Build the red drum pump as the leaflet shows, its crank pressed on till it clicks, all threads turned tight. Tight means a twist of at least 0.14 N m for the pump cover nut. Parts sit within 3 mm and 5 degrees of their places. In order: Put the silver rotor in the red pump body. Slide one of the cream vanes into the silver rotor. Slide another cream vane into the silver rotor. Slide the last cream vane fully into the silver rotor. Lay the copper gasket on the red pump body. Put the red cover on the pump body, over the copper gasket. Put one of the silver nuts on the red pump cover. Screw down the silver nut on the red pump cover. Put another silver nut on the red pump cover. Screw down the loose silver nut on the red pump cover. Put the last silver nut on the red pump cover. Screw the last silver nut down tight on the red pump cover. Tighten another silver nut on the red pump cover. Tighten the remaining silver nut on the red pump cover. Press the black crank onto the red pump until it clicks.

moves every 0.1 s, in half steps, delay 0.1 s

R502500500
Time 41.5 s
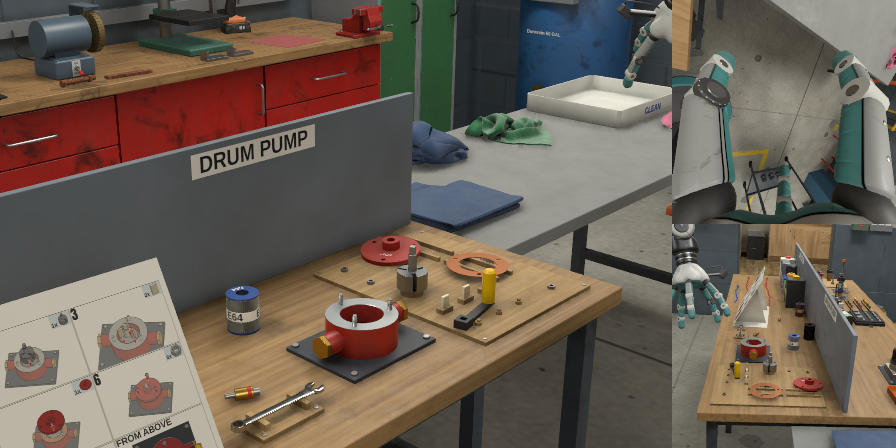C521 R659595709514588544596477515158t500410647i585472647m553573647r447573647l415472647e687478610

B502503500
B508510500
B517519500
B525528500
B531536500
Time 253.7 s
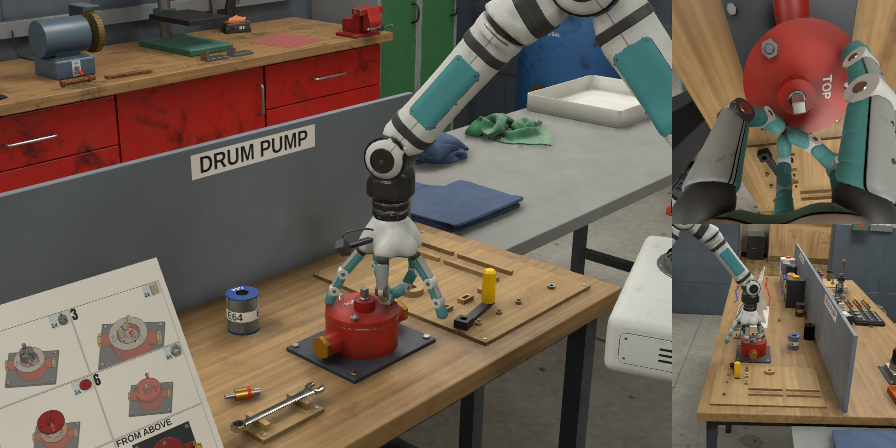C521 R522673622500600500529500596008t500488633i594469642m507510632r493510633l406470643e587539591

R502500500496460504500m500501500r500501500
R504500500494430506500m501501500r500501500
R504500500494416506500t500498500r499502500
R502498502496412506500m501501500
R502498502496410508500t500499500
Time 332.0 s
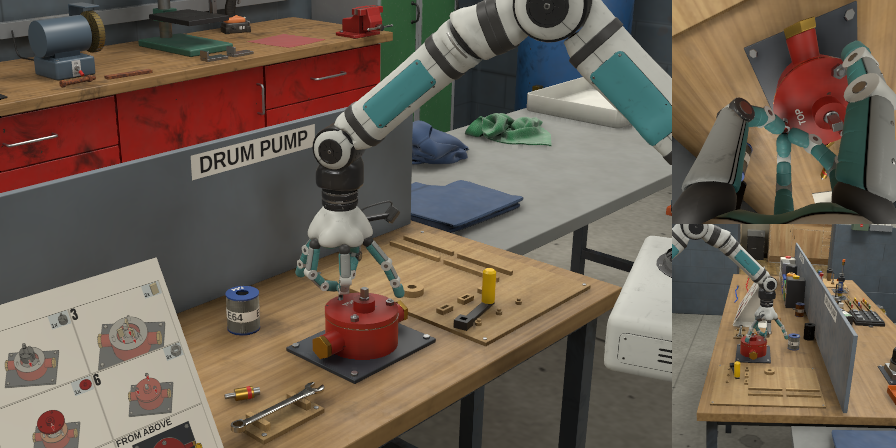C521 R501671628500600500453500412008t500488633i594470643m508510633r493509633l406470642e576548595

R502504502
R504502502
hold
Rt500503498m497496496
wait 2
R504500502500532500500
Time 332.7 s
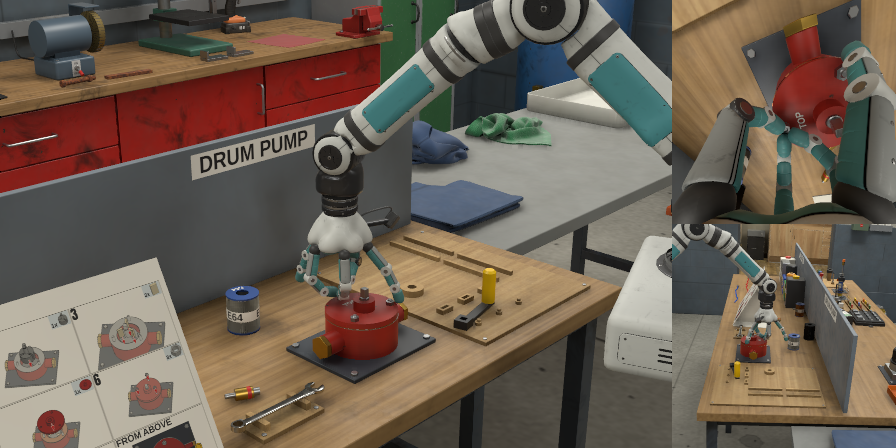C521 R501673627500600500453500412008t500488632i594470643m508510633r493510633l406470642e576548595

R504500502500562500500
R504500502500572500500
R504500500500572500500
R504500500500572500500
R504500500500570500500
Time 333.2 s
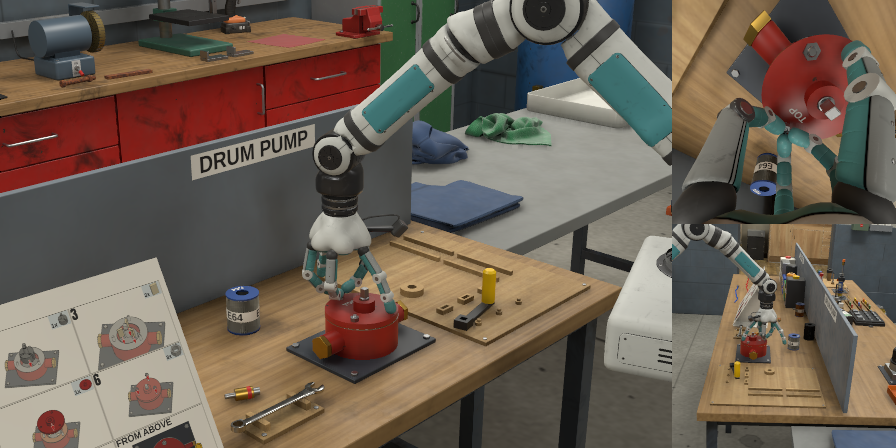C521 R501673628500600501416500446009t500488632i594469642m508510633r493510633l406470642e575548595

R502500502500556500500
R502500502500540500500
R502500500500520502500
R502500500500506502500
hold
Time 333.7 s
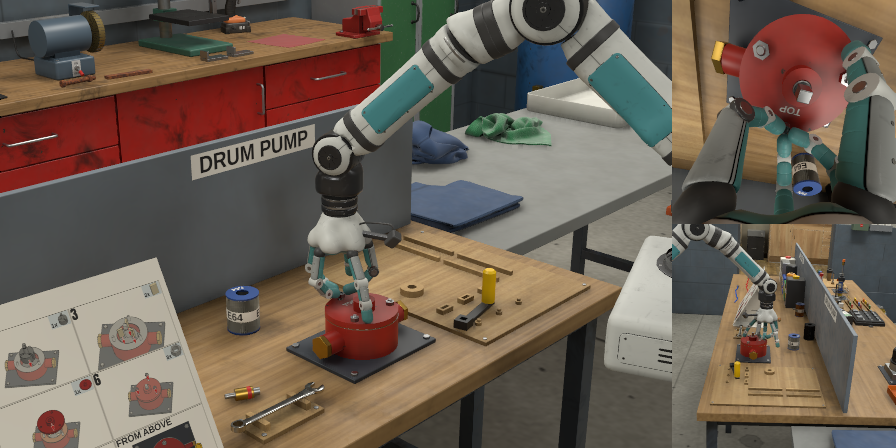C521 R501673628500600501401500488008t500488632i594469642m508510633r493510633l406470642e575549595

hold
R502500502500498500500t500501499m498498498r501498499
R502500500500490498500t500501500m500499500r501500500
R502500500498452496500t500499500m500501500r500501500
R502500502496414492500m501501500r499501500
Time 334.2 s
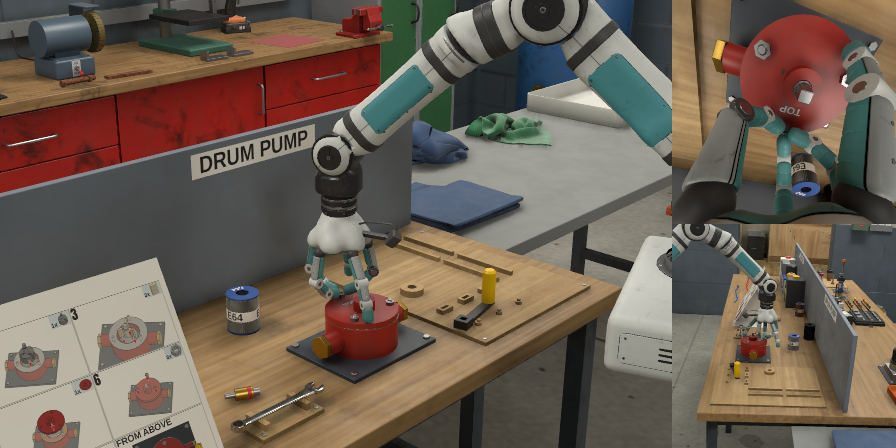C521 R501673627501600500402501481009t500488633i594469642m508510633r493510633l406470642e575549595

R502500502496398492500t500498500m501502500r499502500
R502498500496394492500
R502498500496392494500m501501500
R502498500494398496500i502499499l498499499
R502498500496434498500i510497494l490497494
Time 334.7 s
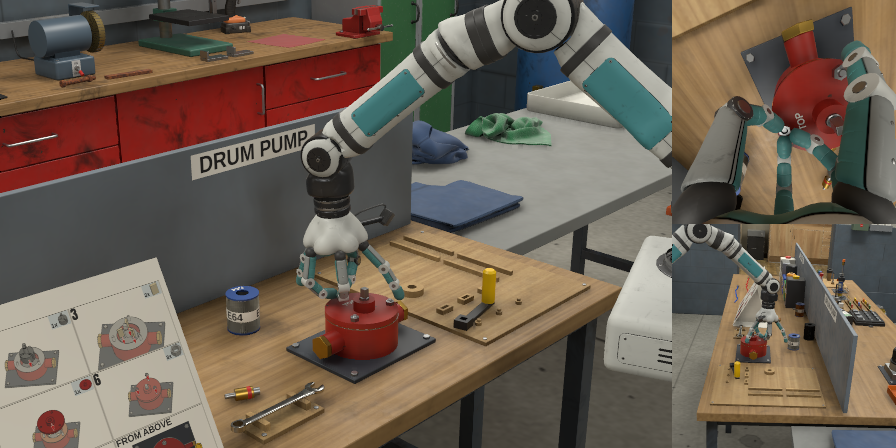C521 R501674627508600501462504408013t500486633i594469642m509512633r492512633l406470642e573551595

R502498502500476500500i514495491m499500500l488496492
R504498502500496500500i513496491l489496492
Rl492497494
Ri504499497
Rl497499498
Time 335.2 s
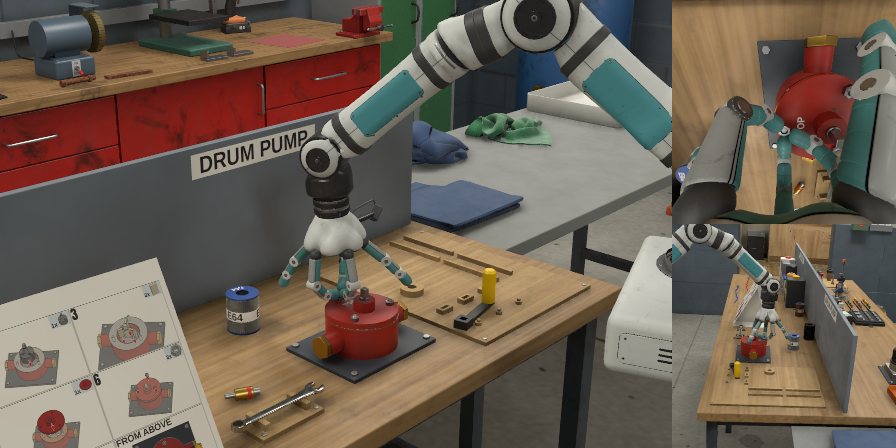C521 R501674628509600501481503402013t500486633i608465633m508512633r492512633l392465633e572551595

R502498500t500502500i504499497m499498500r501498500l496498496
R502498500500502500500t500505500m497496500r503495500
R502498500500510500500t500505500m497496500l497499497
R502498502500546500500m500499500r500499499
R502500502500588500500t500503497i501500499m498498497r502497496l500500501
R504502502500608500500t500504496i499500501m497497496r502496496l502501502
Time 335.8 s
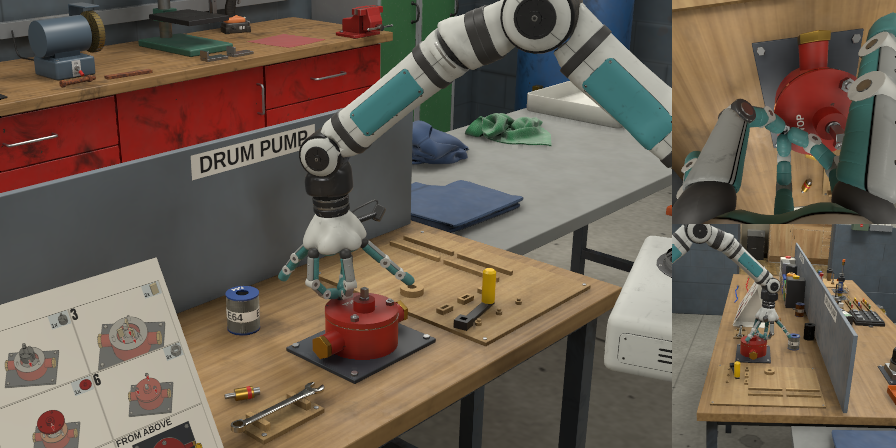C521 R501673627509600500466503406008t500489634i611464631m508510634r493510635l388463629e572552595

R504502502500610500500i497501502m496497496l504502504
R504500502500610500500i497501503r503496497l506502505
R504500502500612502500t500504496i496501503l506502505
R504500502500612502500t500505496i494502505m495496496l506502505
R502500502500606500500i494502505m495496495r504495496l506502505
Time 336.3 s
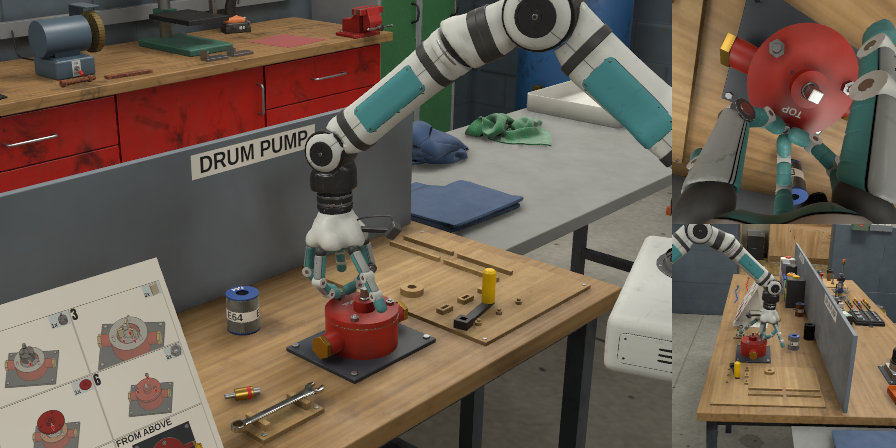C521 R501673627504600493402503482009t500489633i608465634m508510633r493510633l393465634e574551597

R502500500500568500500t500506495i494502505m494495495l506502504
R502500500500524500500l506502504
Rt500507495i498501501l507502504
Ri499500501r505495496l507502504
Rt500505496m495496496r504496497l505501503
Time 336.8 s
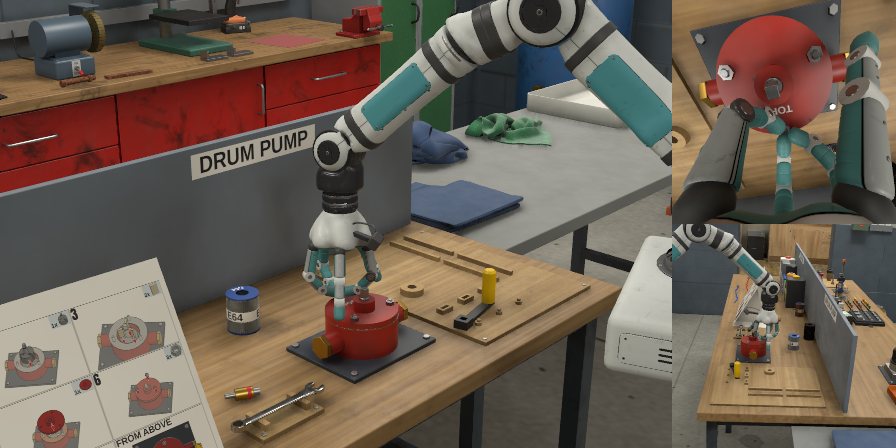C521 R501674627500600492406503534008t500489633i601467640m508510633r493510633l401468640e575550598

Rt500502499m498498499r502498499l499500500
R502500502500490500500t500499500i502500499m500501500r499500500l495499497
R502500502500452500500i501500499r499501500
R502500500500412500500t500499500m501501500
R502498500500392500500t500498500m501501500r499502500
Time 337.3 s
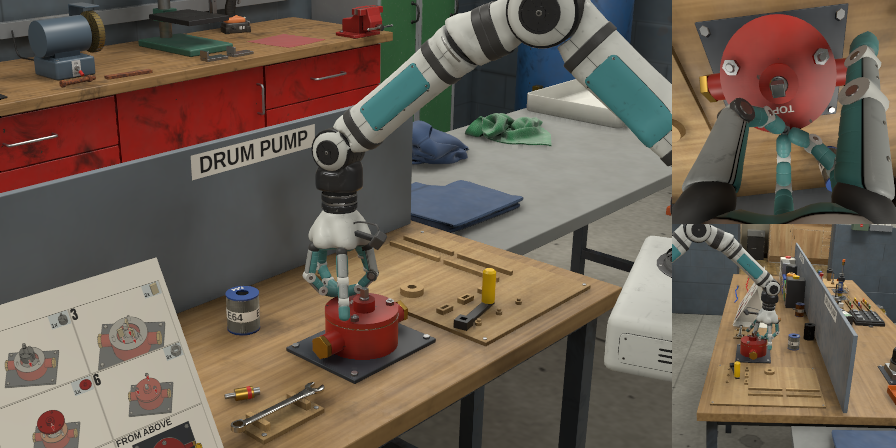C521 R501674628501600492402503519009t500488633i601468640m508511633r492510633l402469640e575550598

R502498500500388500500t500498500
R500498500500390500500t500498500i506498496l497499498
R502498500500390500500i510496492l492497494
R502498500500390500500l491497494
R502498498500396500500i506498496l493497494
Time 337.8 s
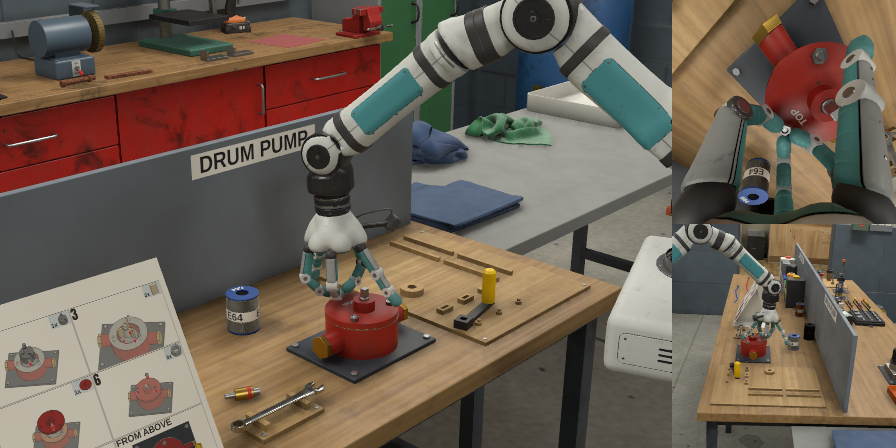C521 R501674628508600497435503424013t500485633i600468640m509511633r491512633l398467638e573552596

R502498500500432500500i510497491l495498496
R502498500500474500500i509497493l497499497
Ri507498494
R504498502i504499497
R504498502500502500500t500502500i502499498m499499500r501499500l496499496
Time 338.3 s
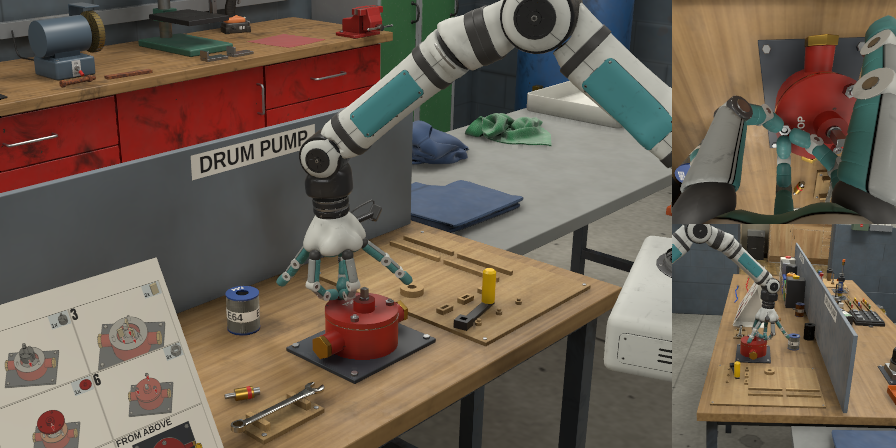C521 R501674627509600501481503402013t500485633i611464631m509511633r491512633l391465633e572552595

R504498500500504500500t500505500i501500499m497496500r503496500
R502498500500512500500t500505500
R502498502500546500500t500505500m497496500r503495500
R502500502500586500500t500502498m498498498r501499498
R504502502500606500500t500504495i499500500m497497495r502497496l499499499
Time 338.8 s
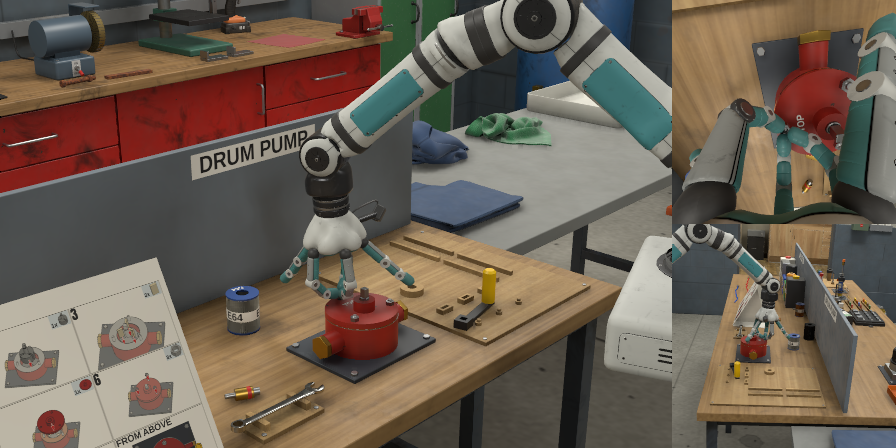C521 R501673627509600500465503406008t500488634i611464631m508510634r493510634l391465632e572552595

R504502502500612500500i498501502l501500500
R504500502500612502500t500504496i497501502m497497496l501500501
R504498502500610502500t500505497i498501501m496497497l502501502
R504498502500610500500t500505496i497501502r502496497l502500501
R502498502500604500500t500506496i494502505m496496496l503501502
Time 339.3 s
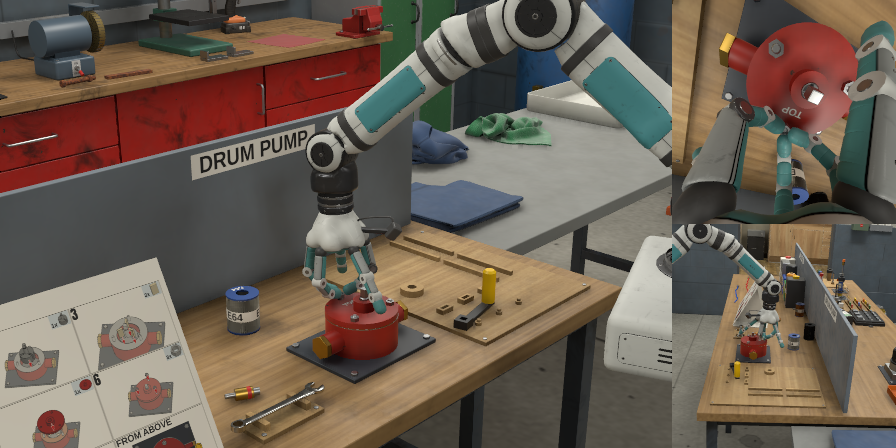C521 R501674627504600493402503482009t500488633i607466634m508510633r493510633l393465635e574551597

R502498502500568500500
Rt500507495i494502504m495495495r503495496l506502504
Rt500507494i496501503r503494496l506502504
Ri496501502l506502504
Rt500506496i496501502m495496496r503495497l504501503
